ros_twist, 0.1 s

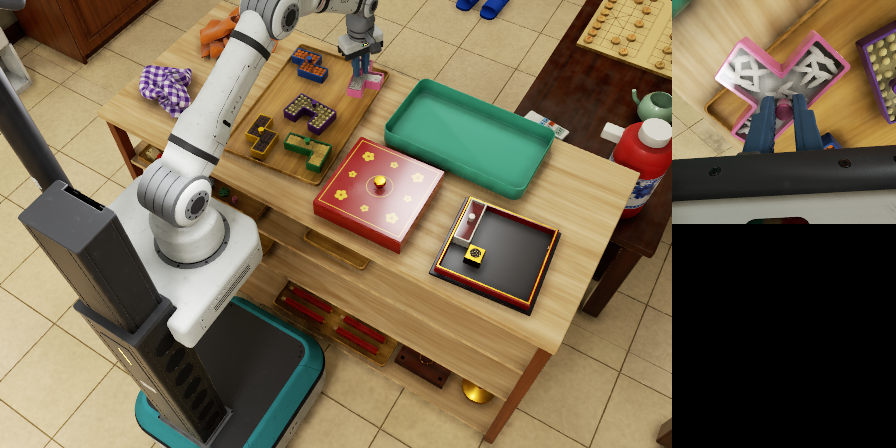R 729 -31 116, 1 0 -100, -87 49 -1, 15. Base. Camera -400 -681 1314, 46 31 -83, 53 -85 -2

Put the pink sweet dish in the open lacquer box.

twist: {linear: {x: -0.091, y: -0.213, z: 0.006}, angular: {x: -0.06, y: 0.04, z: 0.87}}
gripper: {position: 0.000}
cmd_vel: {linear: {x: 0.000, y: 0.000}, angular: {z: 0.00}}
